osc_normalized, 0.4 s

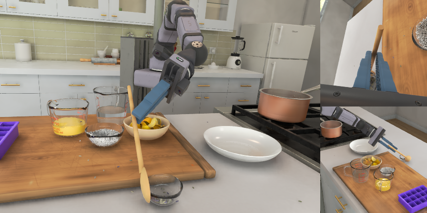R 351 -657 134, -12 -87 -48, -42 48 -77, 10. Camera 630 -1089 303, -44 85 -27, 88 48 6

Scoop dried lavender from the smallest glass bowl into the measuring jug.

[0.063, 0.065, -0.001, 0.000, 0.000, 0.000, 1.00]
